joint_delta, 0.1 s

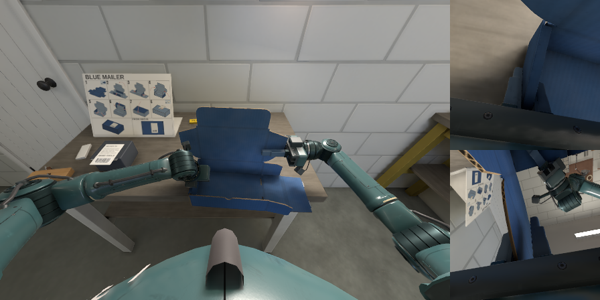R joints 34 37 -32 75 133 -73 95, 508 -136 982, 5 100 -3, -100 5 3, 17. L joints 57 34 -79 109 36 -81 71, 481 102 861, 47 -3 -88, -4 -100 1, 10. Torso joints 418. Base. Head 0 43. Camera 110 0 1351, 73 0 -68, 0 -100 0

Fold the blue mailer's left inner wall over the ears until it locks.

R506500497491500491502504 L490496493487489515505498 B500500500 E500500
